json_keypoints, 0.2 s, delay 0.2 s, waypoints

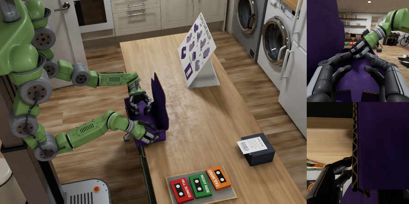R 526 -107 916, 76 4 -64, -6 100 0, 6, tips 18 -8 144, 18 14 143, -18 12 145, -18 -8 143. L 489 50 959, 6 -100 -6, -100 -6 1, 31, tips 19 23 147, 18 -24 147, -18 -23 146, -18 24 147. Base. Camera 367 -1218 2112, 11 75 -66, 98 -19 -5
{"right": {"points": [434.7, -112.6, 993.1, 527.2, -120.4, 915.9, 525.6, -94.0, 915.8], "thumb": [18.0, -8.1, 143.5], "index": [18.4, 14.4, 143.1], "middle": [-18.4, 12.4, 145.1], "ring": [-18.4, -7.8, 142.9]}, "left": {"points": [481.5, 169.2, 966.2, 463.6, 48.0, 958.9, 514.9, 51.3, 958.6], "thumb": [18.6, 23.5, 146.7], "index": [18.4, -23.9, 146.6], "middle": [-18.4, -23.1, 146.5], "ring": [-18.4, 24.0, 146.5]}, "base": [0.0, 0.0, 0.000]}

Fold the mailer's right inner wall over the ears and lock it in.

{"right": {"points": [435.3, -110.3, 991.3, 527.6, -115.9, 914.1, 526.5, -95.3, 914.1], "thumb": [18.0, -3.1, 141.5], "index": [18.4, 10.9, 142.3], "middle": [-18.4, -4.6, 137.1], "ring": [-18.4, 2.3, 138.0]}, "left": {"points": [480.3, 168.4, 958.0, 461.3, 47.3, 953.4, 512.7, 50.2, 952.8], "thumb": [18.6, 23.7, 146.7], "index": [18.4, -23.8, 147.0], "middle": [-18.4, -25.1, 146.4], "ring": [-18.4, 23.5, 146.3]}, "base": [-0.3, 0.2, 0.000]}
